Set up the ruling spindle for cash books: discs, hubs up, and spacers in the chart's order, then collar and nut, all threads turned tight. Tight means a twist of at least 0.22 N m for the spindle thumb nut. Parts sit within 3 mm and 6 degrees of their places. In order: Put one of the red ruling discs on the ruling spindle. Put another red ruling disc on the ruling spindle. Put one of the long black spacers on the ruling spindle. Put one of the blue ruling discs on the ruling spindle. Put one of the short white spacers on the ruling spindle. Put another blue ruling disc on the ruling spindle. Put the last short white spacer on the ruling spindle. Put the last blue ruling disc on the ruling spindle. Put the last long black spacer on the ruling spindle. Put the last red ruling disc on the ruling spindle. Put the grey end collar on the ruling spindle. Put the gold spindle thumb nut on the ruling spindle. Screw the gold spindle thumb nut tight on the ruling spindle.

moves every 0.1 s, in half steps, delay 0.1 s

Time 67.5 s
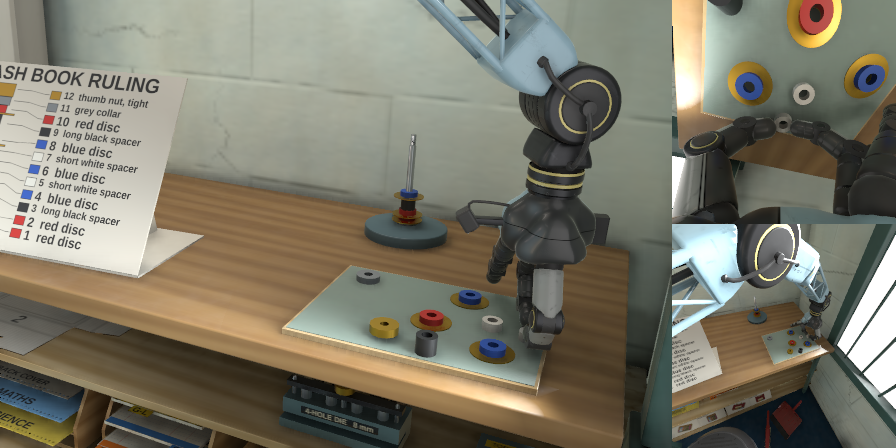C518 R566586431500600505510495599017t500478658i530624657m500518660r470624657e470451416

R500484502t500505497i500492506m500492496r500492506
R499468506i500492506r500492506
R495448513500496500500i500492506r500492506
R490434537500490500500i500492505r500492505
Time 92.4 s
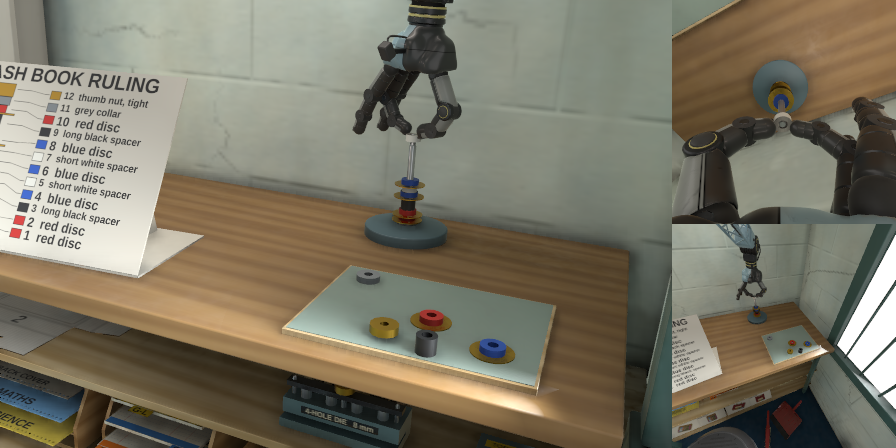C518 R537547527497600503432496573017t500478658i530597676m500518660r470597676e457429459

R500554500
R498564500
R500556500
R500534500
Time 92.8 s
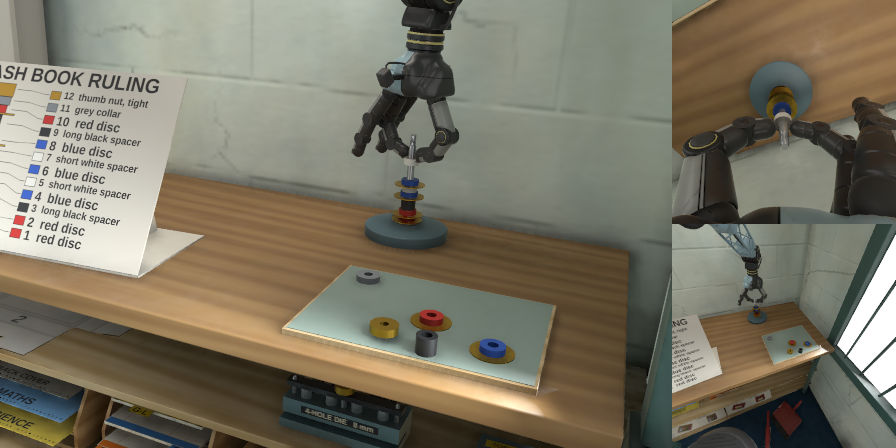C518 R537560527497600503432496573017t500478658i530597676m500518660r470597676e460436460

R500514500
R500506500t500504499m500494497
Rt500501500m500498499
Rt500499500m500501500
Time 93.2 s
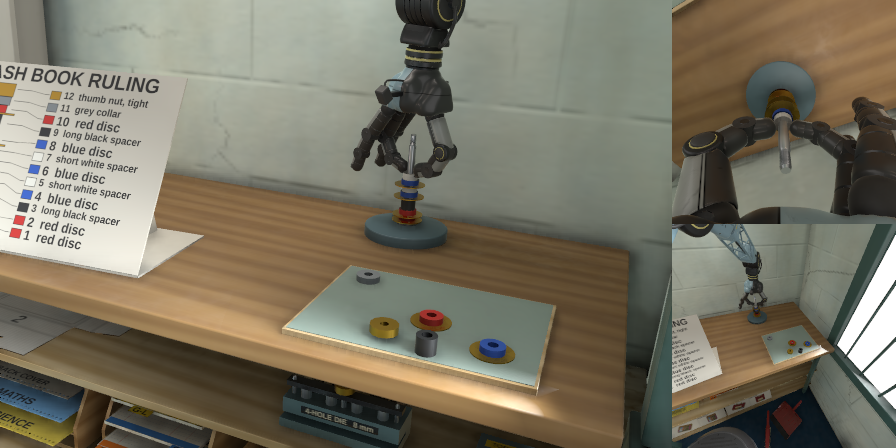C518 R537562527497600503432496573017t500478658i530597676m500518660r470597676e461437461

hold
Rt500498500m500502500
hold
Rt500496500m500504500
Rt500497500i500506497m500505500r500506497
Rt500499500i500516491m500503500r500516491
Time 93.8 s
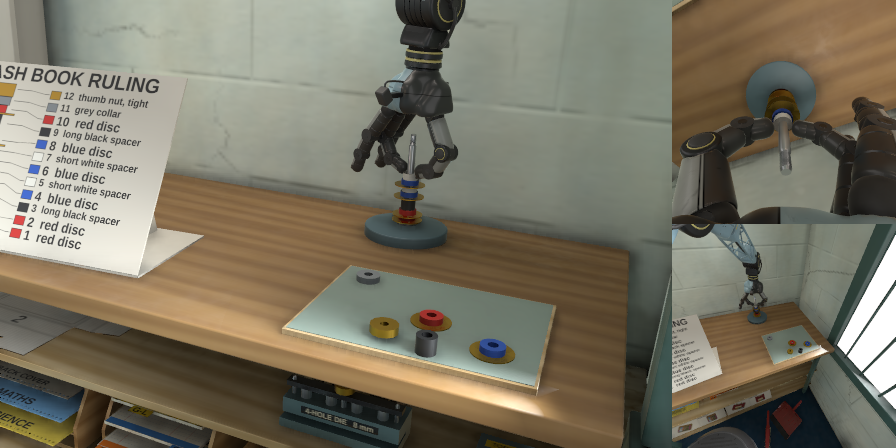C518 R537563527497600503432496573024t500474658i530598675m500522660r470598675e461437460

Ri500516490r500516490
Ri500513491r500513491
Ri500509493r500509493
Ri500511491r500511491
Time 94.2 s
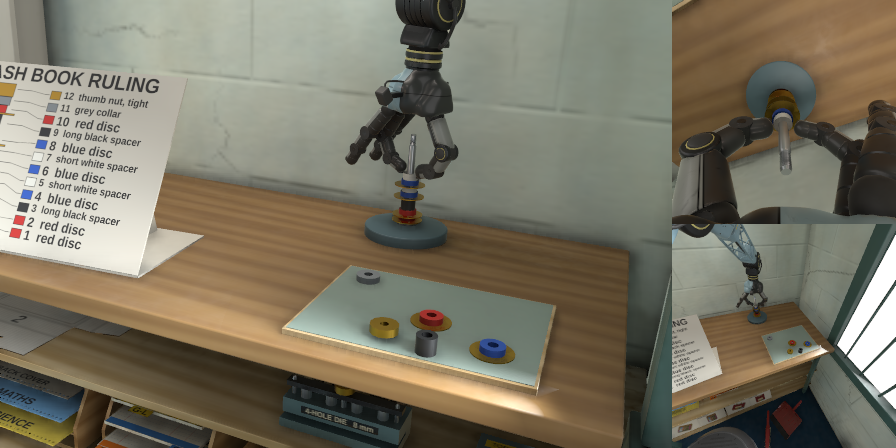C518 R537563527497600503432496573026t500474658i530614665m500523660r470614665e461437460

hold
Ri500506495r500506495
hold
R500488500t500499500m500502500
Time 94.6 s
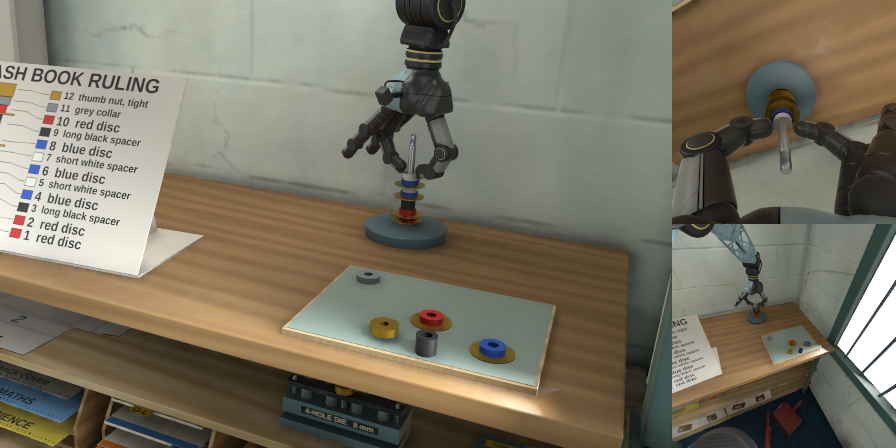C518 R537563527497600503432496573025t500475658i530625657m500523660r470625657e461437460

R498470500
R498440500
R498414500
R499408487t500497500m500503500
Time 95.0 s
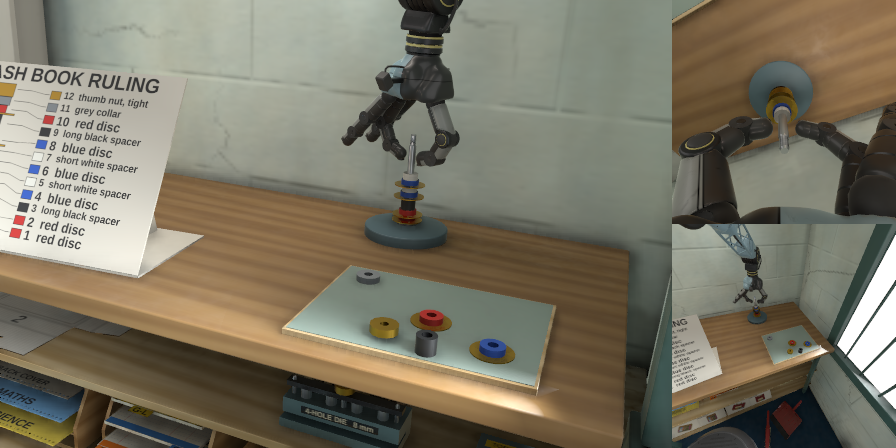C518 R537555527497600503432496573028t500474658i530625657m500525660r470625657e459434460

R497426465500504502500t500496500
R496462434500508502500t500497500
R497496407500512500500
R499522391500516500500
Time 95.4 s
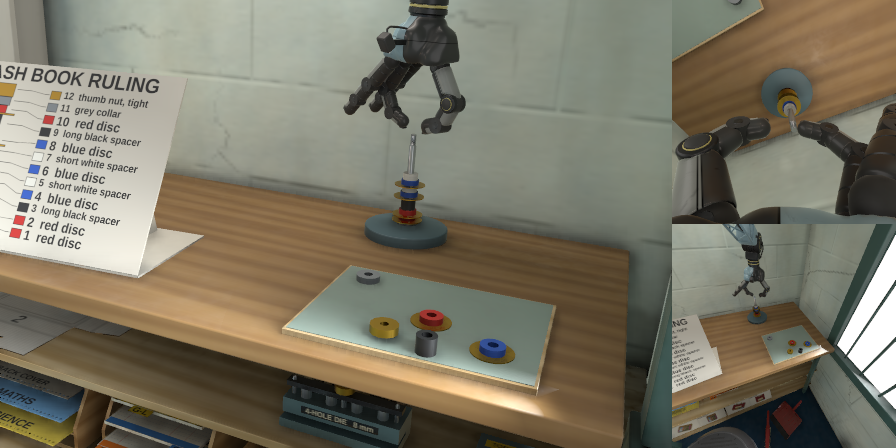C518 R537543518497600503434496575033t500471658i530625657m500527661r470625657e455424454

R504532386500518502500
R510534388500518502500
R514534388500518500500
R516534389500520500500
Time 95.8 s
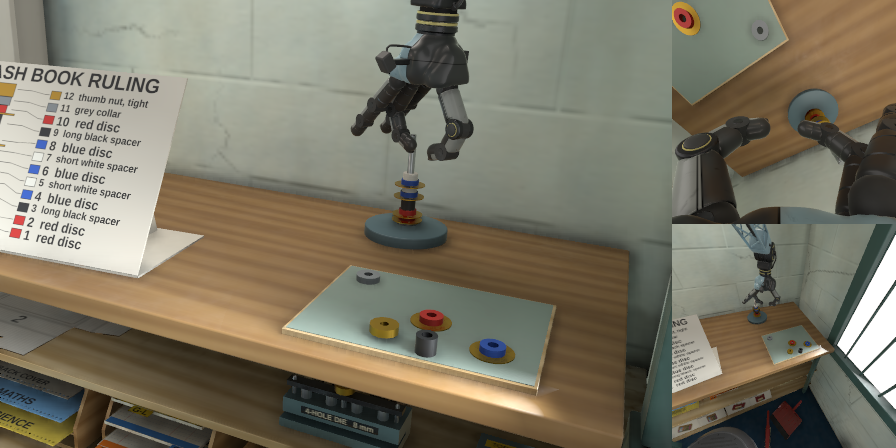C518 R538549496498600504444496583034t500471658i530625657m500527661r470625657e455419442

R520534390500520500500
R522536390500520500500
R522536390500520500500
R521536392500520500500
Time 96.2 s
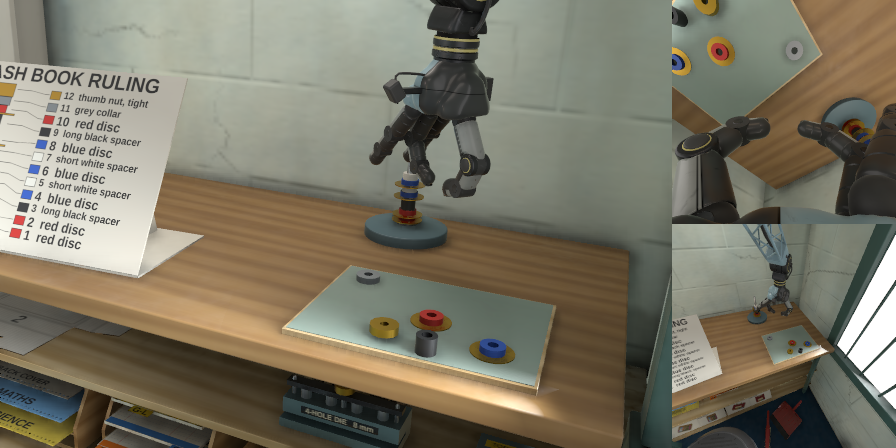C518 R542556473498600504456495590034t500471658i530625657m500527661r470625657e457420432

R523538392500520500500
R523540392498520500500
R521540392498520500500
R521536392500520500500
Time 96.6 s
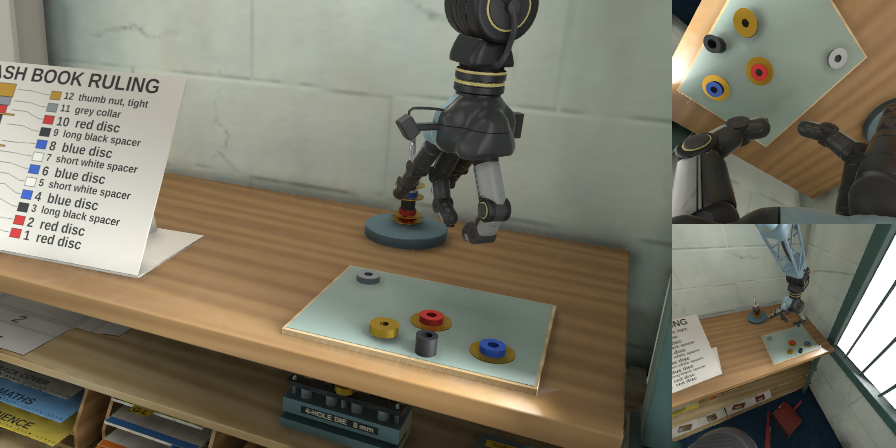C518 R547565449499600504471496596034t500471658i530625657m500527661r470625657e460425420

R522534390500520500500
R523538392500520500500
R521546404500516498500
R514552425498512498500
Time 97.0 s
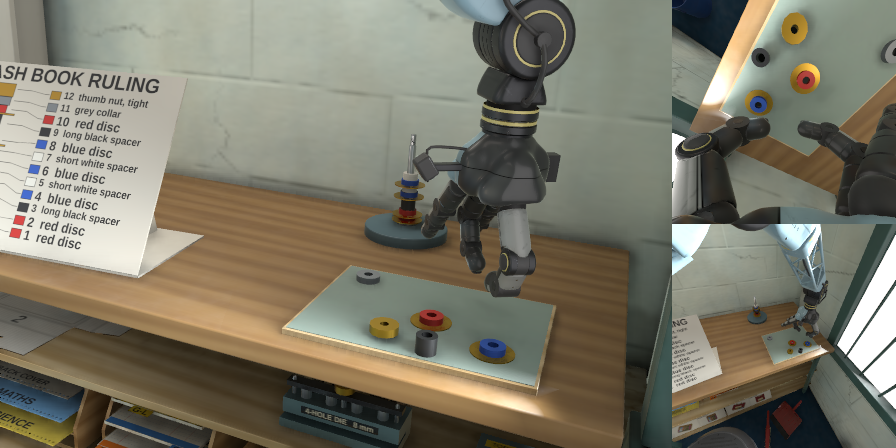C518 R551571430499600505483495598034t500471658i530625657m500527661r470625657e462430412

R508548455498508500500
R503534484
hold
R500504500
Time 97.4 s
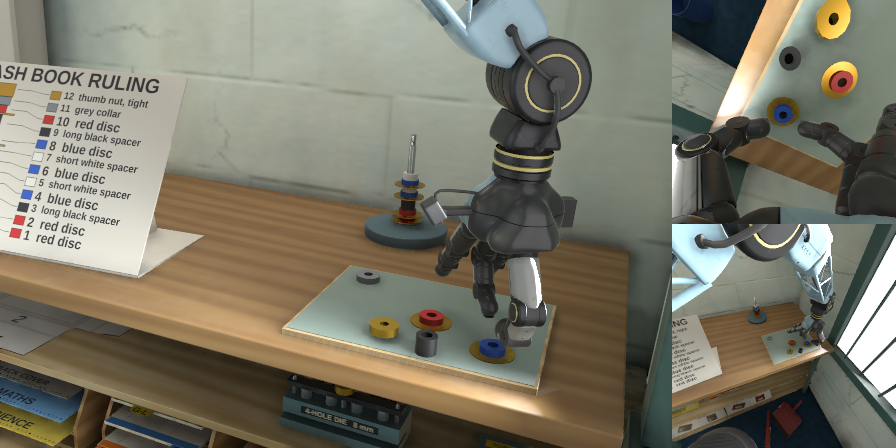C518 R553580422499600504487496599034t500471658i530625657m500527661r470625657e464437407

R500498500
hold
hold
R500510502
R500522502
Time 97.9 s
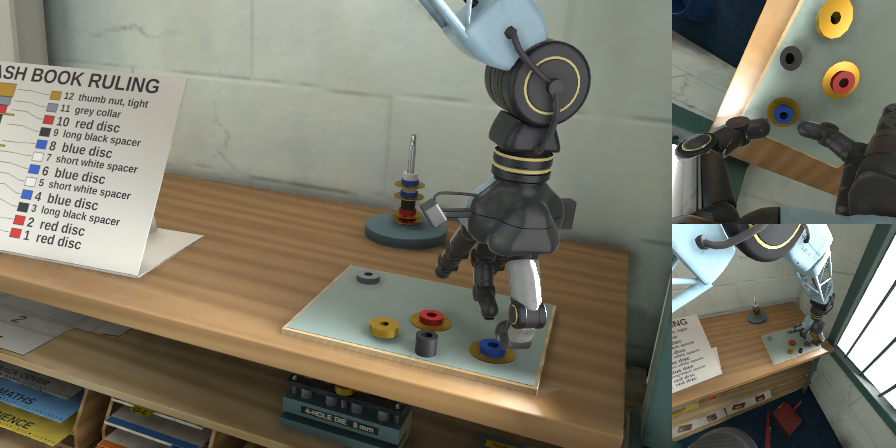C518 R553580422499600504487496599034t500471658i530625657m500527661r470625657e464437407

R498530502
R500526500t500503500m500498499
R498516500t500506500m500494499
Rm500495500
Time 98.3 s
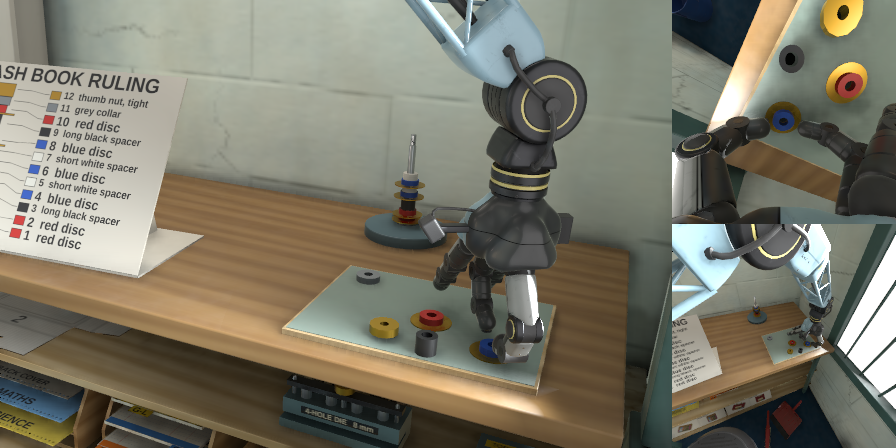C518 R553585422499600504487496599033t500471658i530625657m500527660r470625657e466441407

R500500500m500495500
Rt500502500m500495500
Rt500502500m500495500
Rt500498500m500499500
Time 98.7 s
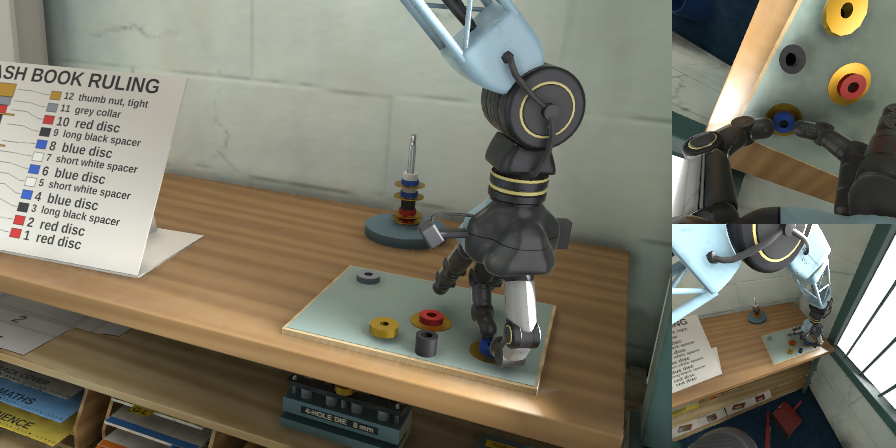C518 R553586422499600504487496599022t500476658i530625657m500521660r470625657e466441407

Rt500500499i500499501m500497498r500499501
Rt500502498i500495504m500494497r500495504
Rt500505497i500492507m500491496r500492507
R500494500i500493506r500493506
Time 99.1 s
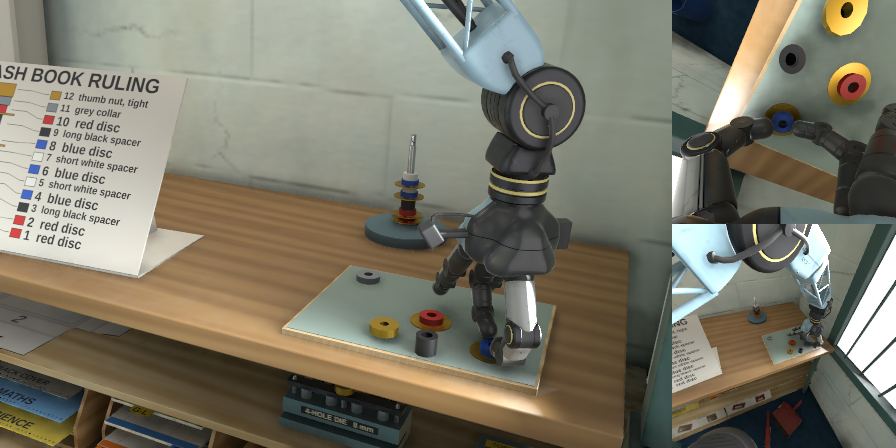C518 R553586422499600504487496599022t500475658i530623658m500520660r470623658e466441407

R500486500i500492506r500492506
R499470506i500491506r500491506
R497452514500498500500i500493505r500493505
R494438536500494500500i500492505r500492505
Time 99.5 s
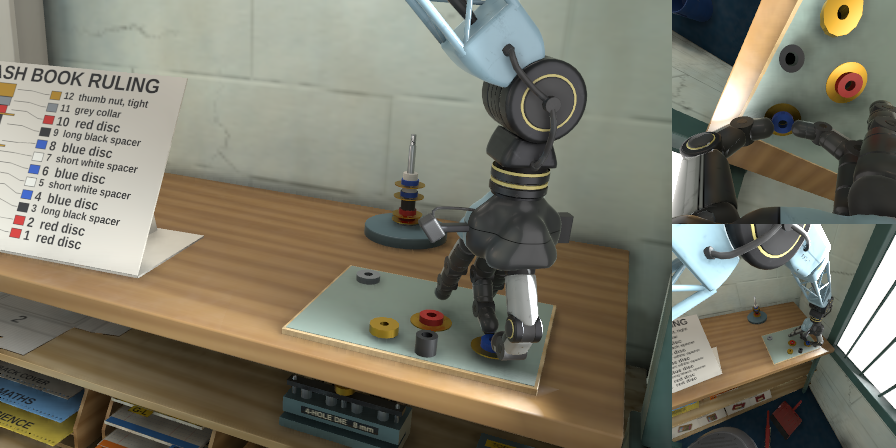C518 R553583422499600504487496599021t500475658i530612667m500520660r470612667e465439407

R492434564500490500500i500492505r500492505
R489438590500486500500
R486442601500482500500i500495503r500495503
R486446603500482500500
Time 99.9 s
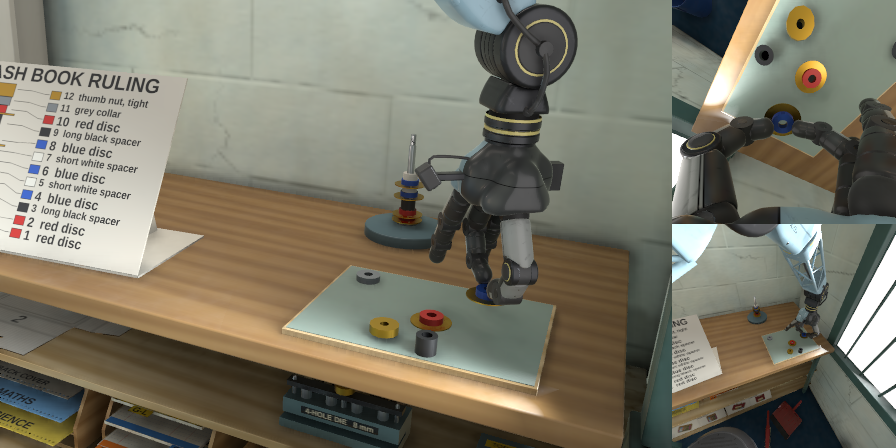C518 R551571433500600504481496598021t500475658i530604672m500520660r470604672e462430413

R486448601500482502500
R488446602502482502500
R486446601502480502500
R487444599500482500500
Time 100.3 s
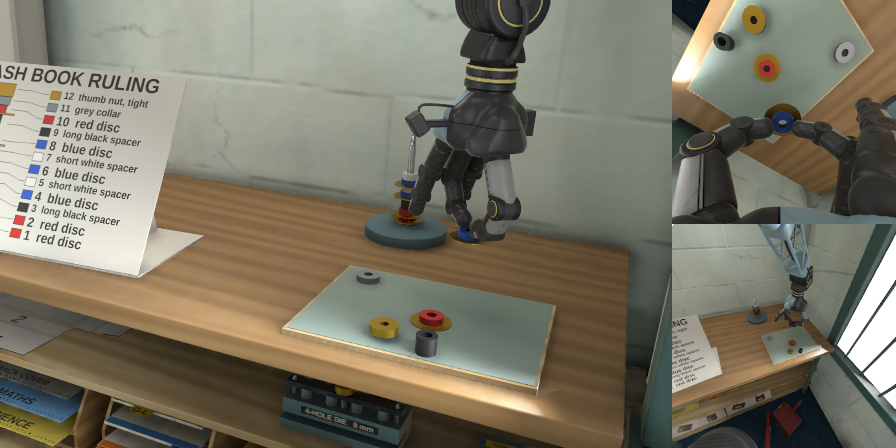C518 R548560454499600504468496595021t500475658i530601674m500520660r470601674e459424422

R486446603500482500500
R486448603500480500500
R488448602500480500500
R486450603500480500500
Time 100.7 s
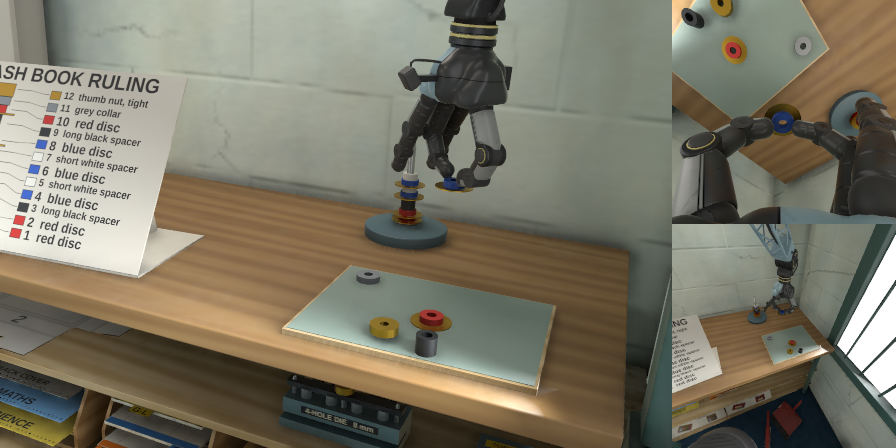C518 R546549474498600504456496590021t500475658i530601674m500520660r470601674e457419432

R485454605500482500500
R487456606500482500500e497502542
R487456606502482500500
R489456606502482500500
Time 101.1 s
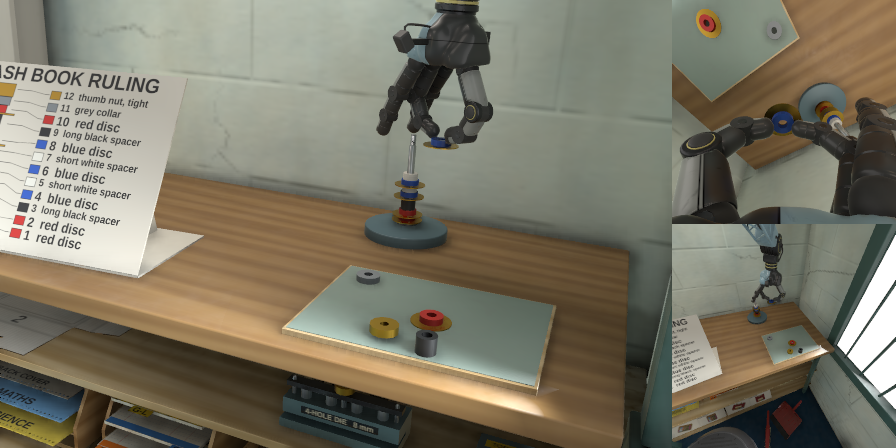C518 R543540495498600503444496583021t500475658i530601674m500520660r470601674e455418441

R487458606500482500500
R487464608500482500500
R488476602500484500500
R493496580500488500500
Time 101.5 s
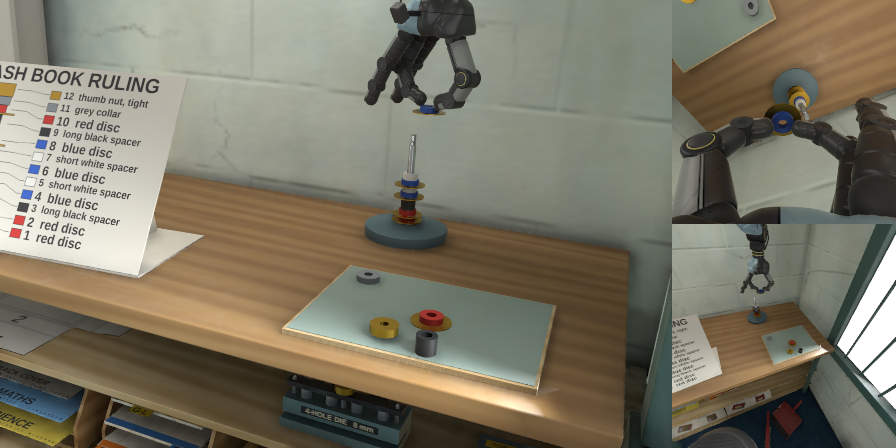C518 R540531517497600503434496575021t500475658i530601674m500520660r470601674e454420452

R496518548
R498524520500498500500
R499514504
hold
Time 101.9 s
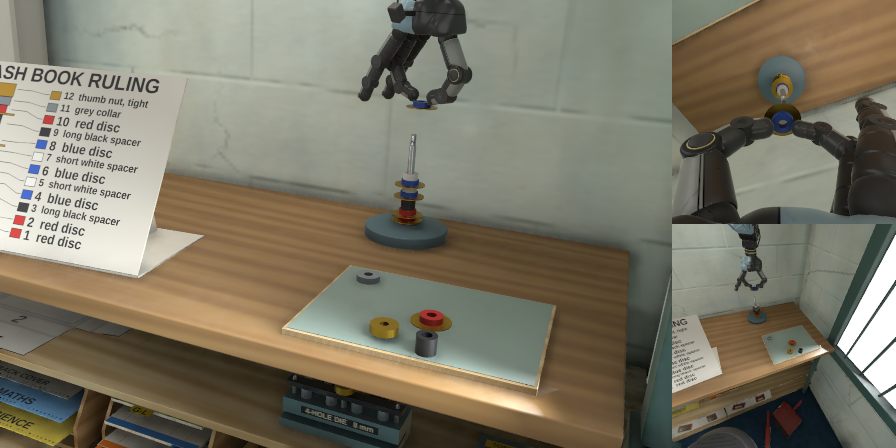C518 R539533528497600503430496572021t500475658i530601674m500520660r470601674e455425459

hold
hold
R500500500
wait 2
R493518494
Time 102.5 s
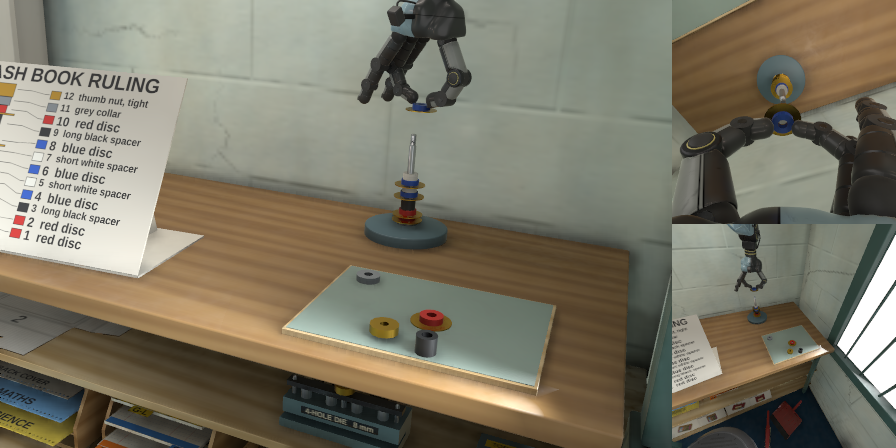C518 R539533528497600503430496571021t500475658i530601674m500520660r470601674e455426459

R488536491
R488546489
R491540494
R495530497
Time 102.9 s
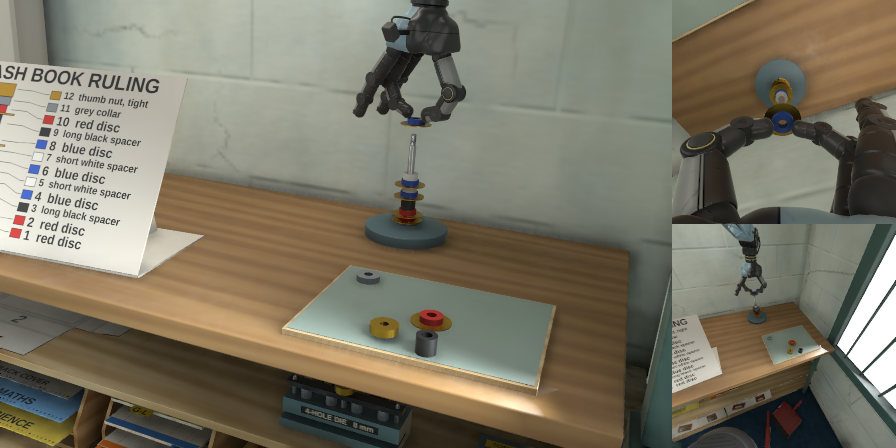C518 R537540527497600503430496571021t500475658i530601674m500520660r470601674e456426458

R497520497
R500520498
R500524500
R500530502
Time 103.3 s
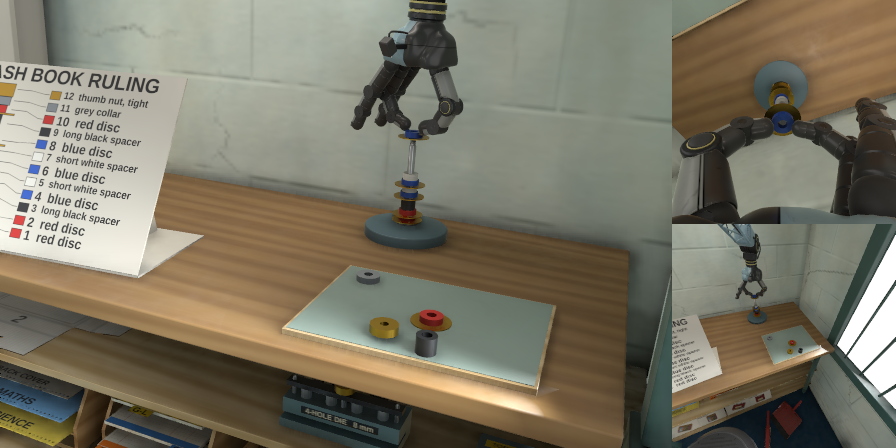C518 R537545526497600503430496571021t500475658i530601674m500520660r470601674e457428458

R500536502
R500548500
R500556500
R498550500
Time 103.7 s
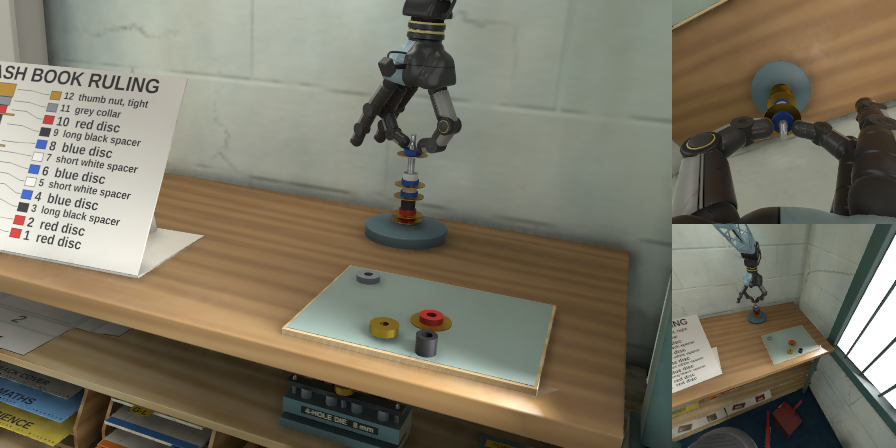C518 R537553527497600503430496571021t500475658i530601674m500520660r470601674e458432459

R500534500
R500514500
R500506500t500504498i500499500m500494497r500499500
Rt500501499m500498499
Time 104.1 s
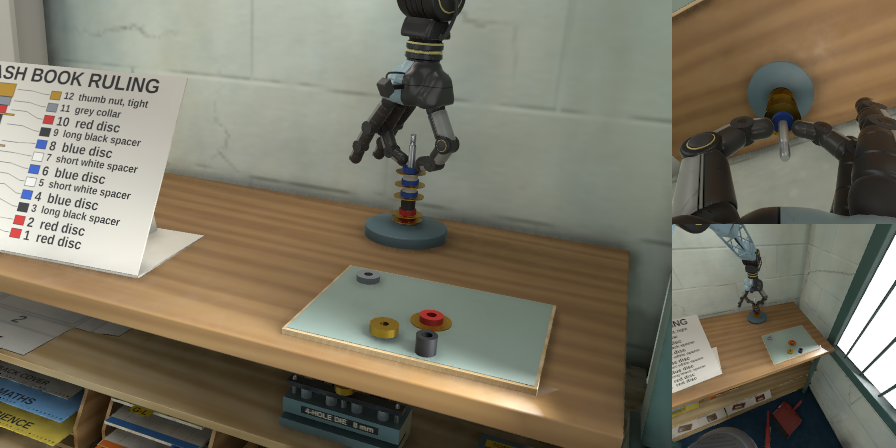C518 R537560527497600503430496571021t500475658i530601674m500520660r470601674e460436460

Rt500499500i500501500m500501500r500501500
Ri500501500r500501500
Rt500498500m500502500
Rt500497500i500508495m500505500r500508495
Rt500498500i500512492r500512492
Ri500513491r500513492
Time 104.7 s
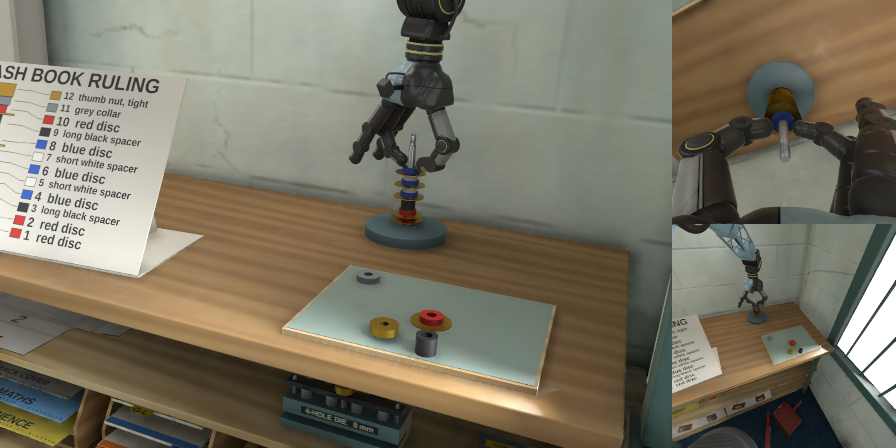C518 R537560527497600503430496571025t500474658i530602673m500522660r470602673e460436460

Ri500512491r500512491
Ri500512490r500512491
Ri500510492r500509492
Rr500506495
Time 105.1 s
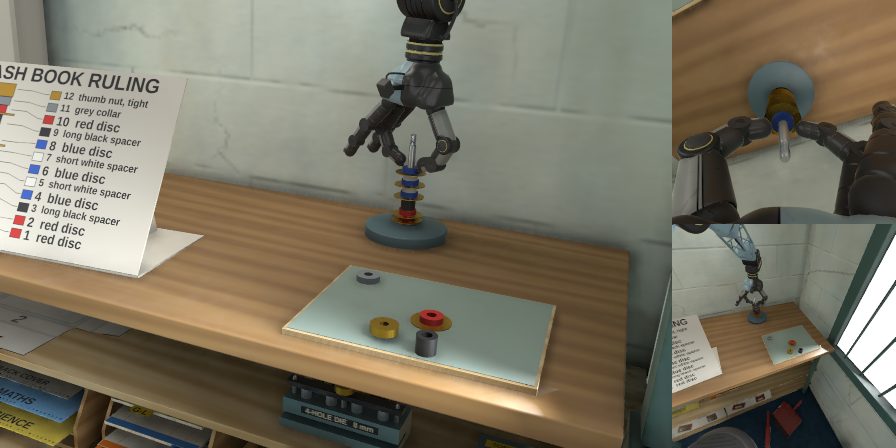C518 R537560527497600503430496571030t500473658i530618662m500525660r470618663e460436460

Rr500503497
hold
R498490500t500499500m500501500
R498470500
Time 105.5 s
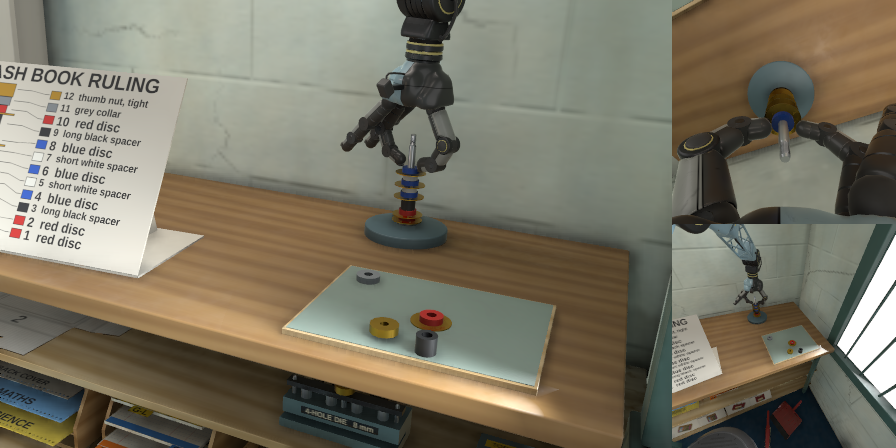C518 R537560527497600503430496571030t500472658i530625657m500525660r470624657e460436460

R500442498m500501500
R501418496m500501500
R498418481500502500500t500498500m500502500
R496442454500506500500
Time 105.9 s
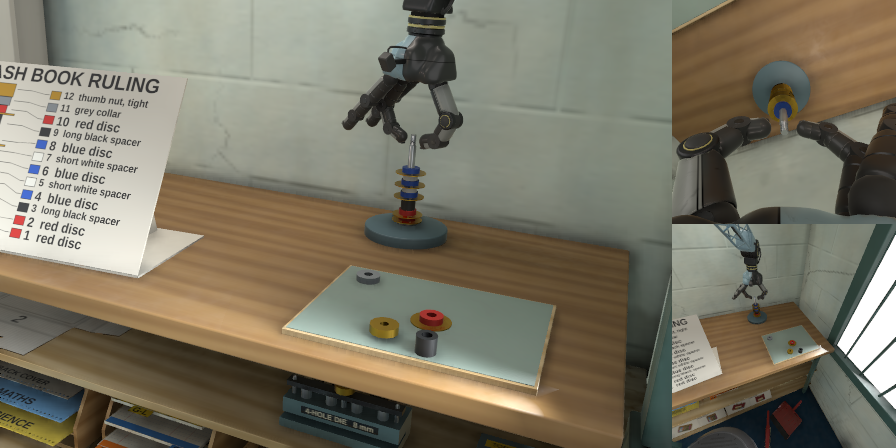C518 R537548526497600503430496572032t500472658i530625657m500526660r470624657e458430459

R496480423500510500500m500501500
R497510401500512502500
R495528392500514502500
R495534390500516502500
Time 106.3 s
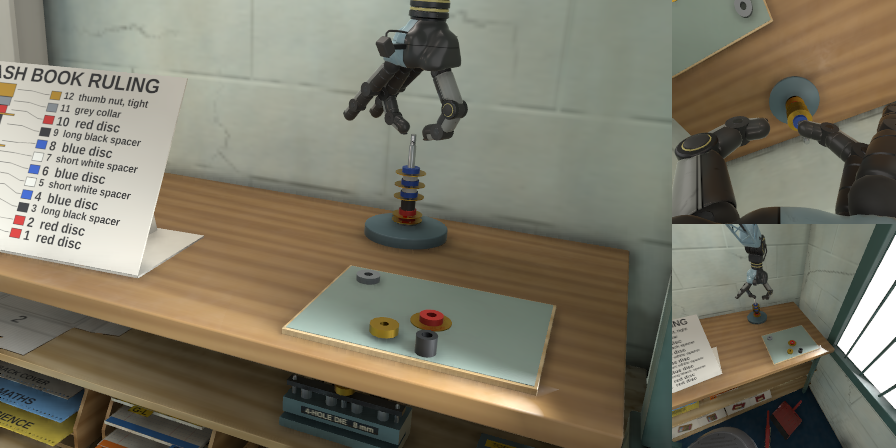C518 R536544510498600503435496576034t500470657i530625657m500528660r470624657e455421450

R495532390500518500500
R497532389500518500500
R497532389500518500500
R497532389500518500500
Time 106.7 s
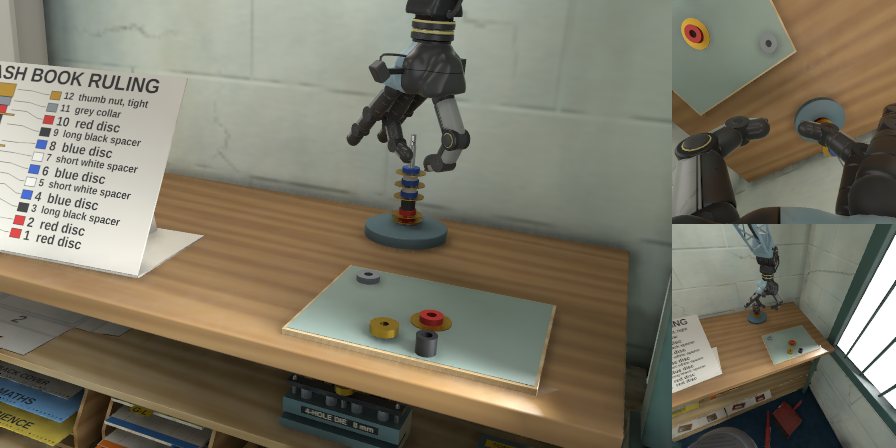C518 R535551488498600504445496583034t500470658i530625657m500528660r470624657e454417439

R495534389500518500500
R495534390500516502500
R495536390500516502500
R497538391500518500500
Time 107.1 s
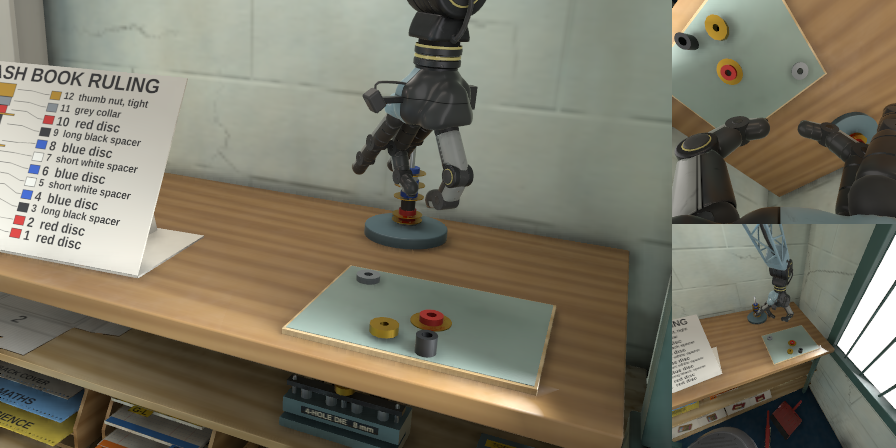C518 R535559463498600504457495590034t500470658i530625657m500528660r470624657e454416425

R495538390500518500500
R495536392500516500500
R495536390498516500500
R497536389498516500500
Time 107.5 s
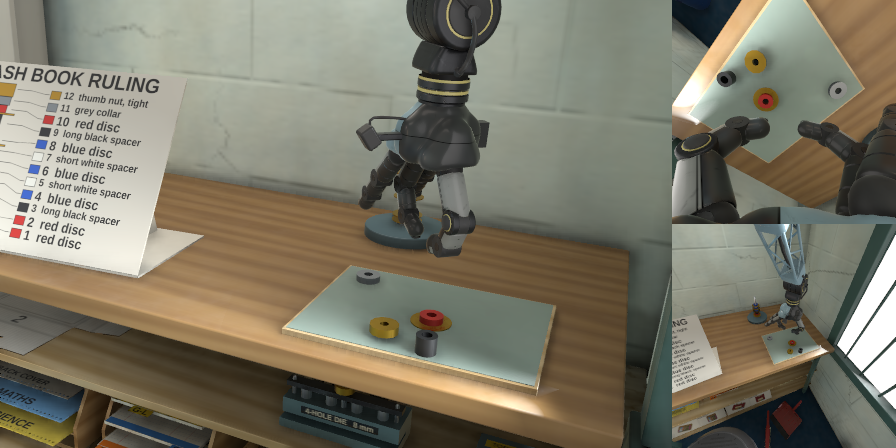C518 R534566444498600504467495594034t500470658i530625657m500528660r470624657e455417417

R496538395500516500500
R496546403500514500500
R496550425500510500500
R499546457
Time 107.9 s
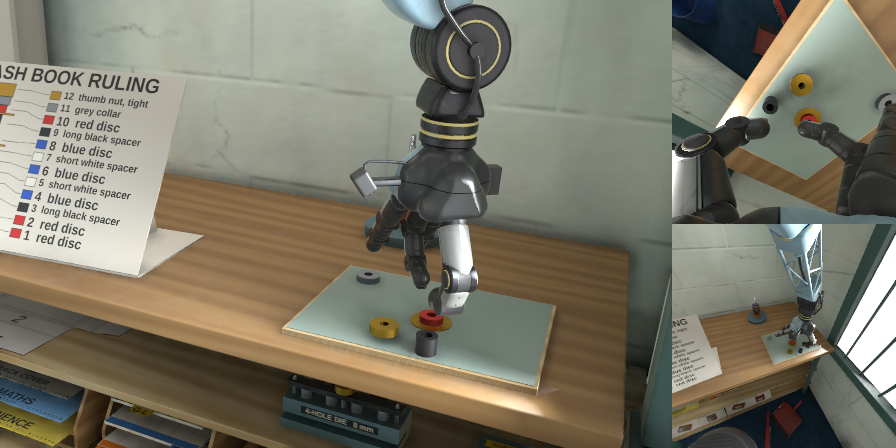C518 R533574423499600504477495597034t500470658i530625657m500528660r470624657e456420406

R499532485
R499516496
hold
hold
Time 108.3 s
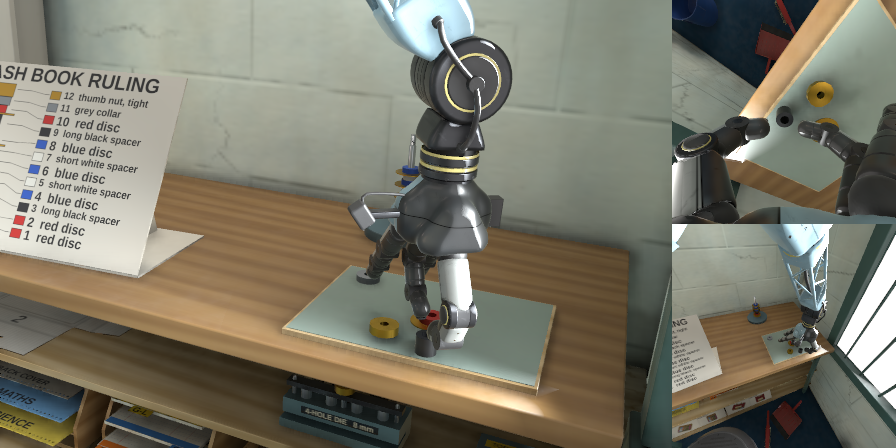C518 R533580420499600504478495597034t500470658i530625657m500528660r470624657e458425403

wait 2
R499512504
R499526506
R499534504
R502530500t500502501m500498500
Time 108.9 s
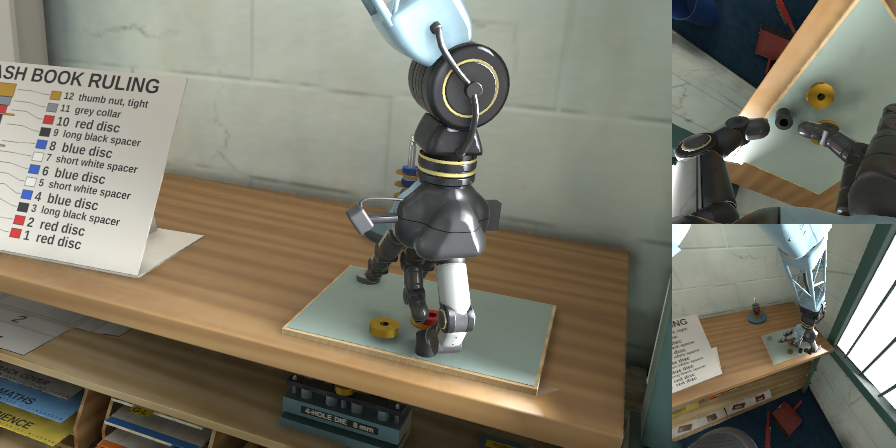C518 R533582420499600504478495597034t500470658i530625657m500528660r470624657e459426404

R500518500t500506501m500495500
R498510500t500506500m500495500
Rm500495500
Rt500503500m500495500
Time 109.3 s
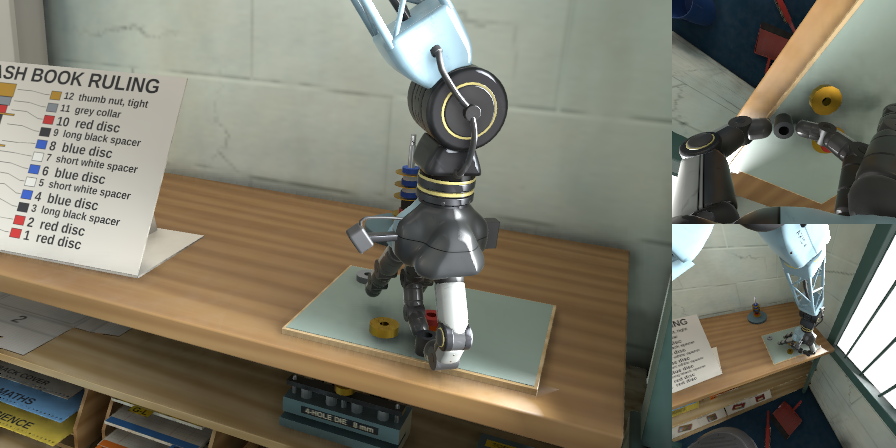C518 R533587421499600504478495597027t500474658i530625657m500524660r470624657e460429404

Rt500502500m500495500
Rt500498499m500499499
Rt500500499i500498502m500497498r500498502
Rt500502498i500494505m500494497r500494505
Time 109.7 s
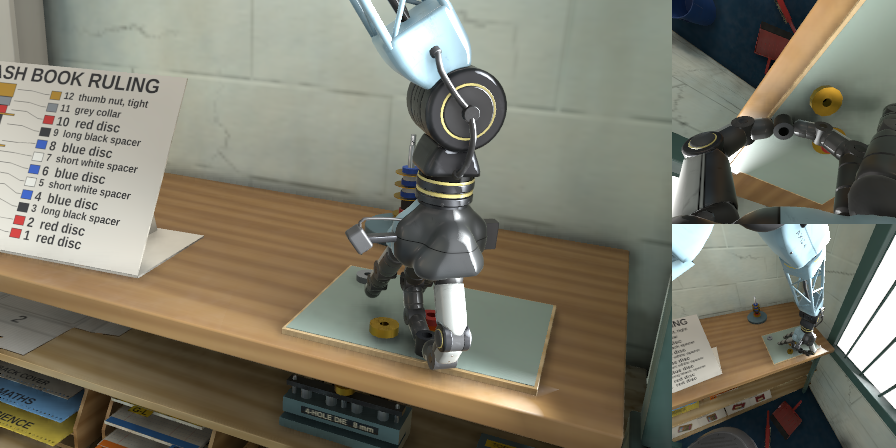C518 R533587420499600504478496597023t500475658i530625657m500521660r470624657e460429404

Rt500504498i500493506m500493497r500493506
R500494502i500492506r500492506
R500486502t500505498i500492506m500493497r500492506
R501470506i500492506r500492506
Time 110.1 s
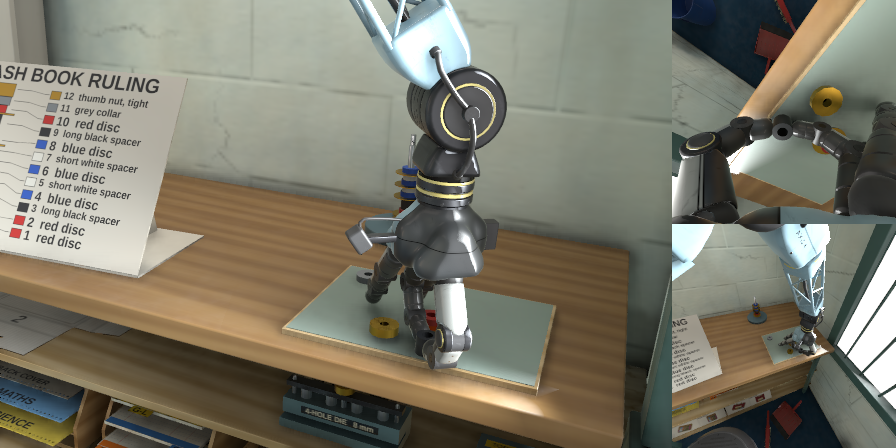C518 R533586421499600504478496597020t500475657i530616664m500519659r470616664e460428404

R499454512i500492505r500492505
R503440535500498500500t500505498i500492505r500492505
R505436564500494500500i500492505r500492505
R505440591500490500500i500492505r500492505
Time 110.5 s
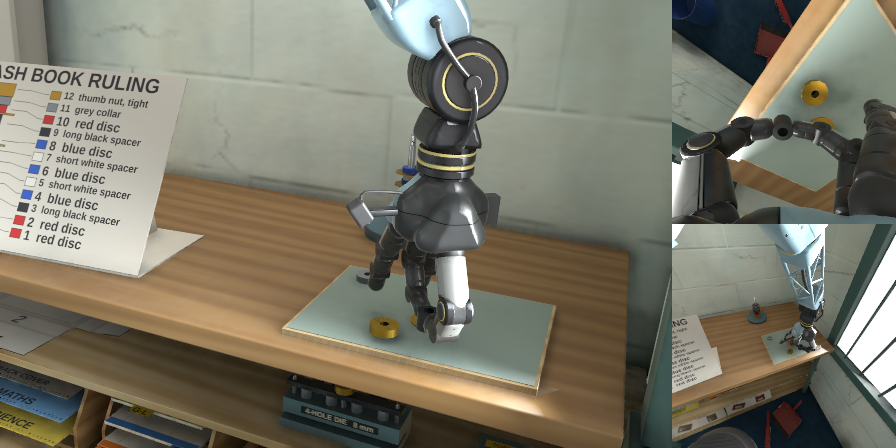C518 R533578423499600504477496597020t500476657i530607670m500519659r470608669e457424405

R504448603500488500500i500493504r500492504
R504452605500486500500
R504454603500486502500r500495502
R506452604500486500500
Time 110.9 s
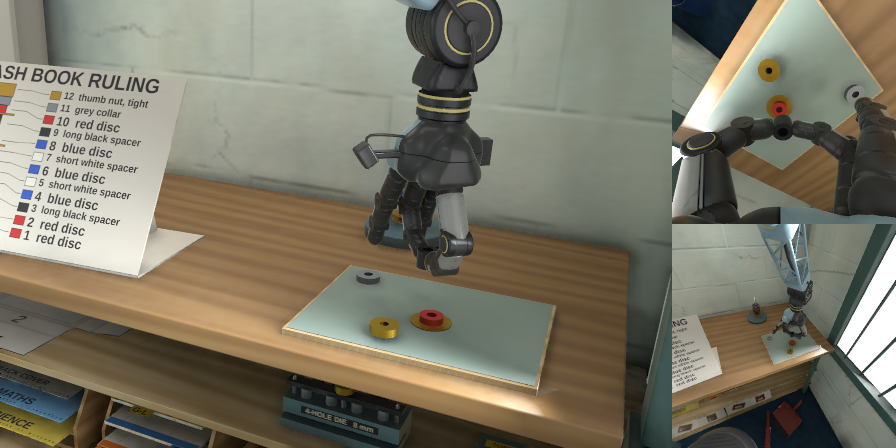C518 R534567443499600504470496595020t500476657i530599675m500519659r470598675e455418415

R506450604500486500500
R504450603500486500500
R504452603500486500500
R504454605500484500500
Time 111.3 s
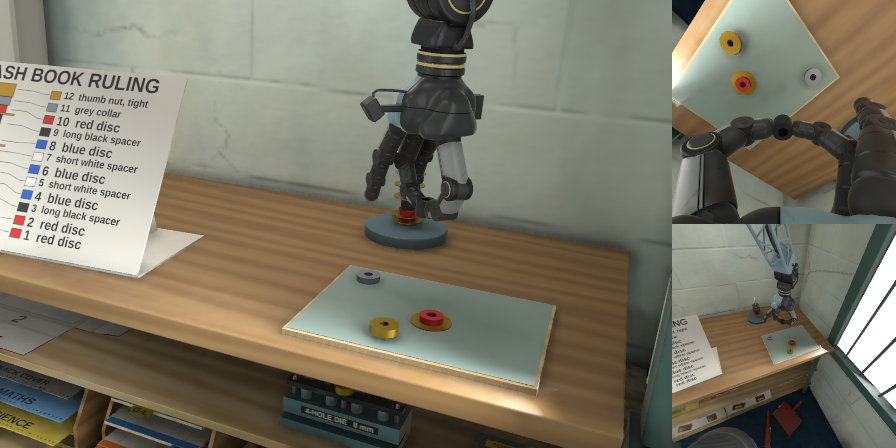C518 R535558463499600504460496592020t500476657i530599675m500519659r470596676e454415426

R504454605500484500500
R506456606500486500500
R506456606502486500500
R505458608502486500500
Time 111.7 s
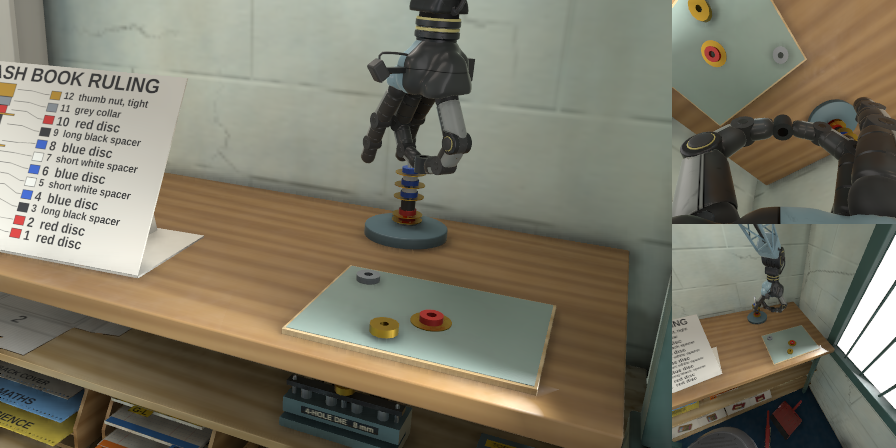C518 R536548484498600503451496587020t500476657i530599675m500519659r470596676e453414436

R504458605500486500500
R504456605500486500500
R506454606500486500500
R507460602500488500500
